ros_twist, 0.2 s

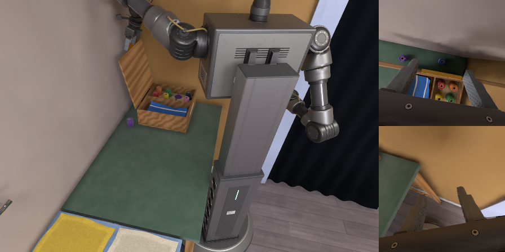R 340 -249 188, 68 13 -72, 20 -98 2, 50. L 562 486 439, 13 32 -94, 93 -37 0, 74. Base. Camera -757 387 969, 74 -16 -65, -16 -99 6

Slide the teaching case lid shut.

right_twist: {linear: {x: 0.000, y: 0.000, z: 0.000}, angular: {x: 0.00, y: 0.00, z: 0.00}}
right_gripper: {position: 0.050}
left_twist: {linear: {x: -0.001, y: 0.003, z: -0.003}, angular: {x: 0.00, y: 0.00, z: 0.00}}
left_gripper: {position: 0.071}
cmd_vel: {linear: {x: 0.000, y: 0.000}, angular: {z: 0.00}}
